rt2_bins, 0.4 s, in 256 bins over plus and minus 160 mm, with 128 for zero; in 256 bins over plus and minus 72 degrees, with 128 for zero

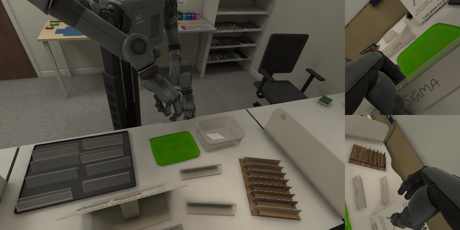R 482 -325 397, 0 1 -100, 100 0 0, 40, tips 17 18 124, 26 74 124, 6 75 125, -13 40 66. L 401 -4 81, 8 -5 -100, -76 65 -10, 47, tips 13 16 120, 24 -49 121, 6 -48 117, -13 -46 113. Base. Camera 738 -714 814, -38 63 -68, 82 57 7

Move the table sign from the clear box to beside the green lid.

0 128 128 128 128 128 128 149 128 128 128 128 128 128 128 128 128 128 128 128 128 128 88 129 125 129 168 128 128 128 128 128 128 128 128 128 128 128 128 128 128 128
